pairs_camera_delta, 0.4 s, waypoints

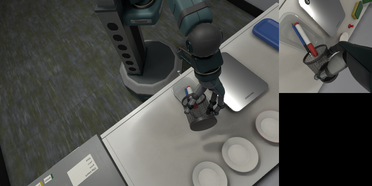R 192 57 543, -28 84 47, 93 11 36, 73, tips 14 2 126, 21 91 128, 5 90 126. Camera 671, -20 -39 -90

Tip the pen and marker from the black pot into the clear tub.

position x=+7 y=-1 z=+0 rotation rx=-1.5 ry=-4.6 rz=-4.1 grip=-15 thumb thumb_x=-1 thumb_y=+21 thumb_z=+0 index index_x=-1 index_y=-8 index_z=+0 middle middle_x=+0 middle_y=-13 middle_z=-1
